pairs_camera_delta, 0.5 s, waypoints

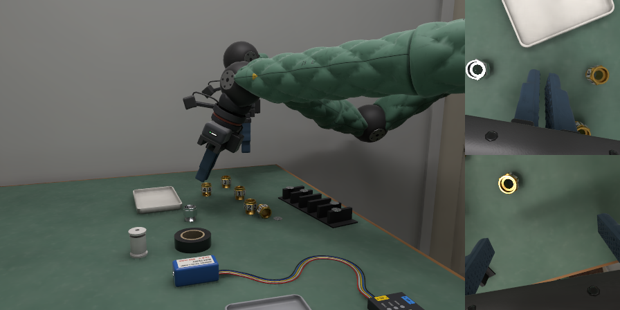R 24 -30 1020, 1 98 21, -13 -21 97, 110. L -62 41 847, -39 87 30, 30 -19 94, 8. Camera 1113, -1 -98 -21

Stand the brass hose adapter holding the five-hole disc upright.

R: position x=+0 y=+0 z=+1 rotation rx=+0.0 ry=+0.0 rz=+0.1 | L: position x=+51 y=+2 z=-34 rotation rx=-2.1 ry=+23.2 rz=+1.9 grip=+14
